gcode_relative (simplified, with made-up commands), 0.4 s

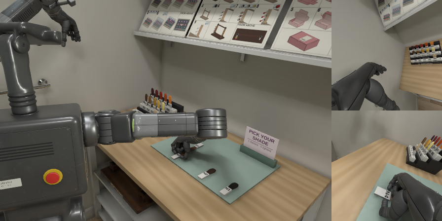R 215 -548 6, -9 33 -94, 94 35 3, 16, tips 18 25 107, 17 69 108, 7 44 74, -10 40 66, -22 39 59. L 510 -123 508, 7 -4 -100, -86 50 -8, 96, tips 15 12 123, 21 -106 124, 4 -106 125, -13 -107 122, -28 -104 102. Base. Camera -660 -179 650, 87 -30 -39, -31 -95 3

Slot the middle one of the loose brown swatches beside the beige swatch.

T1 G91 G1 X0.0 Y0.0 Z0.0 A0.0 B0.0 C0.0 S8.9
T1 M100 (thumb) 0.0 4.5 0.1
T1 M100 (index) 0.9 -4.2 0.1
